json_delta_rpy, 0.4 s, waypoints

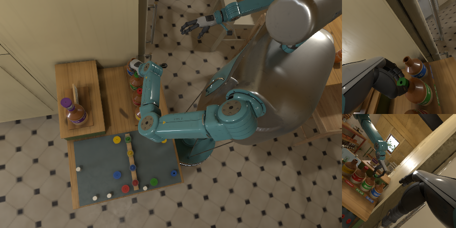R 354 -201 311, 33 34 -88, 62 63 48, 96, tips 15 -12 123, 21 106 124, 4 106 125. L 482 93 182, 3 1 -100, -98 19 -2, 22, tips 15 -27 124, 24 -63 125, 7 -65 125. Base. Camera 165 535 1194, 4 -33 -94, -83 -54 15

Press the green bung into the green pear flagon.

{"right": {"position": {"x": -0.1, "y": 0.0, "z": 0.0}, "thumb": {"thumb_x": 0.0, "thumb_y": 0.1, "thumb_z": 0.0}, "index": {"index_x": 0.0, "index_y": -0.1, "index_z": 0.0}, "middle": {"middle_x": 0.0, "middle_y": -0.1, "middle_z": 0.0}}, "left": {"position": {"x": -0.1, "y": 0.0, "z": 0.0}, "rotation": {"roll": 0.1, "pitch": 0.0, "yaw": -14.4}, "grip": 0.07, "thumb": {"thumb_x": 3.1, "thumb_y": -26.5, "thumb_z": -9.4}, "index": {"index_x": -2.4, "index_y": 13.1, "index_z": -4.2}, "middle": {"middle_x": -1.0, "middle_y": 14.8, "middle_z": -6.1}}, "base": {"forward": 0.2, "left": -0.1, "turn_left": 0.0}}
